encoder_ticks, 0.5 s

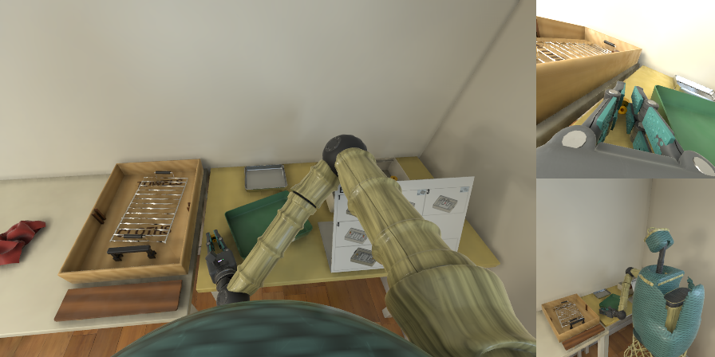R joints 81 5 45 124 -14 103 125, 529 152 42, 91 34 -23, 35 -94 1, 14. Torso joints 776. Base. Head -4 47. Camera 130 -6 764, 68 -5 -73, -7 -100 0
2964,2104,2559,3463,1886,3217,3465,14,776,0,0,2048,2003,2583

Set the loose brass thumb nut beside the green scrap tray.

2958,2103,2555,3454,1880,3215,3468,8,776,0,0,2048,2004,2584
